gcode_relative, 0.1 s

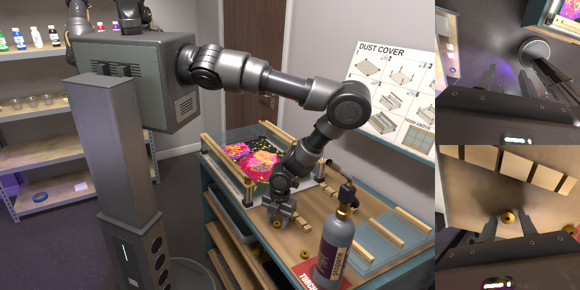R 111 -478 853, 0 0 -100, -16 -99 0, 46. L 451 301 1304, 0 0 -100, -60 -80 0, 50. Base. Camera -634 -643 1588, 77 41 -48, 45 -89 -3

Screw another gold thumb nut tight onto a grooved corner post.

T1 G91 G1 X-0.3 Y0.2 Z-0.4
